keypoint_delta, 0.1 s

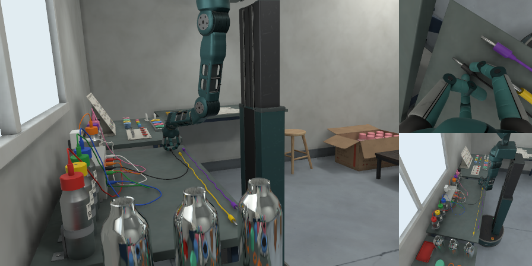R -183 422 1737, -11 89 44, 22 45 -86, 27, tips 0 29 106, 16 9 152, -16 9 153. Base. Camera 447, -1 20 98, 100 5 0

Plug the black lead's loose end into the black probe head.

R499506501501502497499498504t500499499i500500500m500500500 B500500500
